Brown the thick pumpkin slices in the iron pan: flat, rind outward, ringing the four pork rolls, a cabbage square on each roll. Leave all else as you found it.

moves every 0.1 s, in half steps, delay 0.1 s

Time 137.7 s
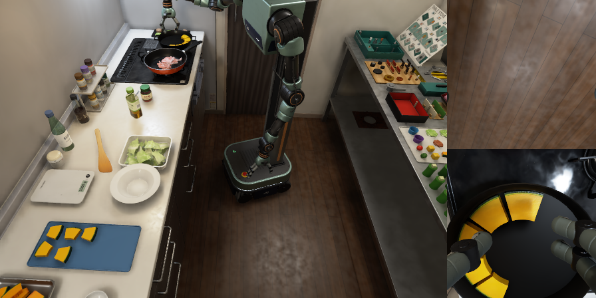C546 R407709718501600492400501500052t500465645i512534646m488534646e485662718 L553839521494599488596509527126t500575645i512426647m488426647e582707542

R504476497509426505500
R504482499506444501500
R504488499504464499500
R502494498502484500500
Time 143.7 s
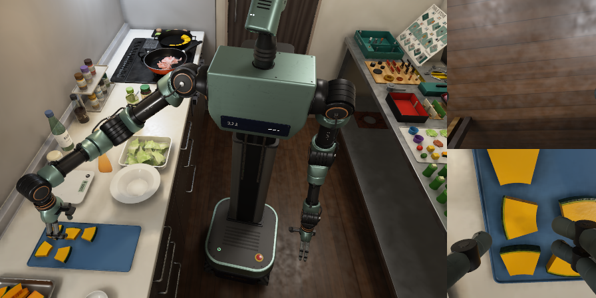C546 R355732376500600500496500400052t500465645i512534646m488534646e402673440 L600839408507599488524510597126t500575645i512426647m488426647e595707444

hold
hold
hold
R503514504
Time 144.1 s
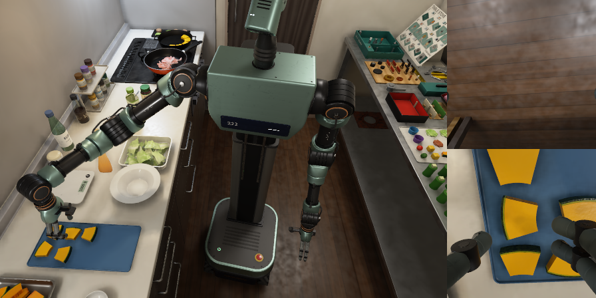C546 R355732376500600500496500400052t500465645i512534646m488534646e402673440 L600839408507599488524510597126t500575645i512426647m488426647e595707444

R501534504
R501548504
R500546502
R500542502
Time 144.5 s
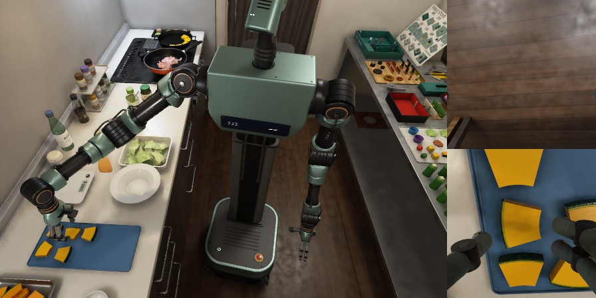C546 R355739376500600500496500400052t500465645i512534646m488534646e403675439 L600839408507599488524510597126t500575645i512426647m488426647e595707444

R500530502
R502518502
R502508502
hold
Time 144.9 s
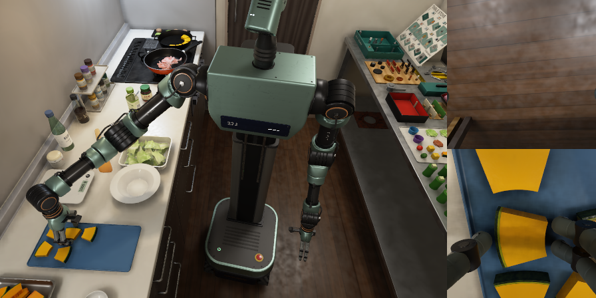C546 R355747376500600500496500400052t500465645i512534646m488534646e406677437 L600839408507599488524510597126t500575645i512426647m488426647e595707444

hold
hold
hold
hold
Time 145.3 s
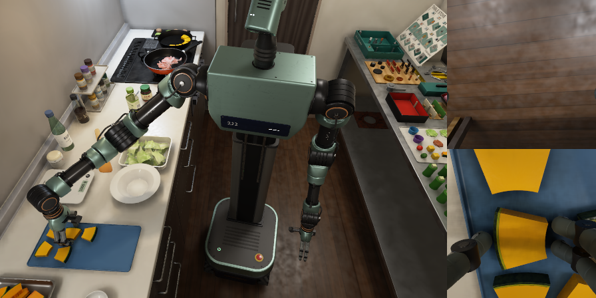C546 R355747376500600500496500400052t500465645i512534646m488534646e406677436 L600839408507599488524510597126t500575645i512426647m488426647e595707444

R502496502500502500500t500505500i500495500m500495500
hold
Ri500495500m500495500
Rt500504500i500495500m500495500
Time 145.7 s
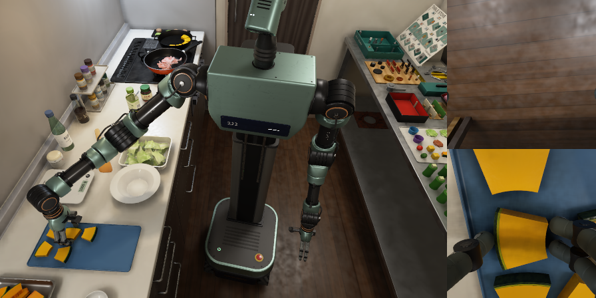C546 R355747376500600500495500400046t500468645i512531647m488531647e406677437 L600839408507599488524510597126t500575645i512426647m488426647e595707444

Rt500501500i500499500m500499500
Rt500504499i500498499m500498499
Rt500506499i500496499m500496499
hold
